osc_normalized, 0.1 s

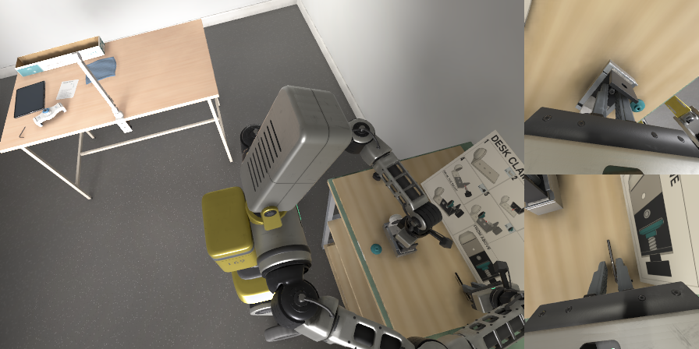R 572 -246 62, -2 42 -91, 100 4 0, 17. L 449 -69 59, 0 0 -100, -89 -46 0, 14. Base. Camera 42 -331 1106, 0 52 -86, 97 -20 -11

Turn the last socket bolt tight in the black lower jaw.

[0.000, 0.000, 0.000, 0.000, 0.000, 0.000, 0.69, 0.000, 0.000, 0.000, 0.000, 0.000, 0.105, 1.00, 0.000, 0.000, 0.000]
